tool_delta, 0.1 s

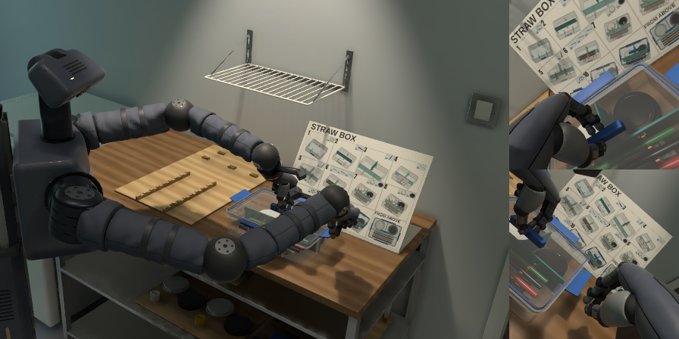R 259 785 1292, 5 98 19, 41 -20 89, 0, tips 15 42 125, 24 52 125, 6 53 125, -10 40 66, -22 39 59. L 136 803 1453, 0 100 1, -55 1 -83, 14, tips 15 -31 125, 24 -59 126, 6 -61 125, -10 -41 60, -21 -40 55. Base. Camera 1705, 3 43 90, 100 -6 0

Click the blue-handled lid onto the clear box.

R505533508512496511500t501512496i499495498m499494498r500500497l501500497 L489500486500500500492t501496500i500505499m500505500r500501505l500500505 B500500500
